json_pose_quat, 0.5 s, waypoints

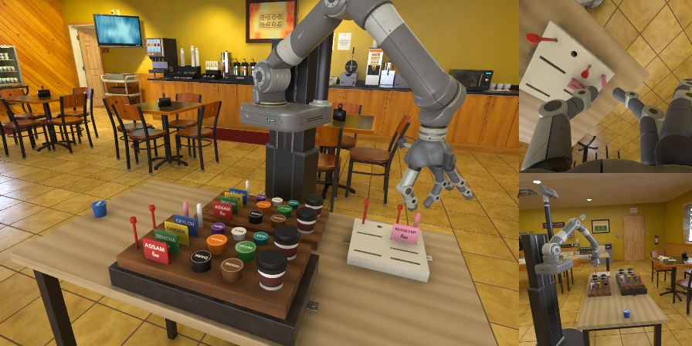R 178 627 126, -5 3 -100, -84 53 6, 25, tips 0 -25 176, 30 122 159, 0 23 178, -30 123 159. Base. Camera 1004 790 478, -70 -62 -36, -67 74 1
{"arm": {"position": [0.178, 0.627, 0.126], "rotation": [0.016, 0.482, -0.875, -0.027], "gripper": 0.025, "thumb": [0.000, -0.025, 0.176], "index": [0.030, 0.122, 0.159], "middle": [0.000, 0.023, 0.178], "ring": [-0.030, 0.123, 0.159]}, "base": [0.000, 0.000, 0.000]}

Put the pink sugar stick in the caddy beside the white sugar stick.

{"arm": {"position": [0.178, 0.627, 0.116], "rotation": [0.014, 0.483, -0.875, -0.030], "gripper": 0.023, "thumb": [0.000, -0.023, 0.176], "index": [0.030, 0.126, 0.155], "middle": [0.000, 0.020, 0.178], "ring": [-0.030, 0.125, 0.156]}}
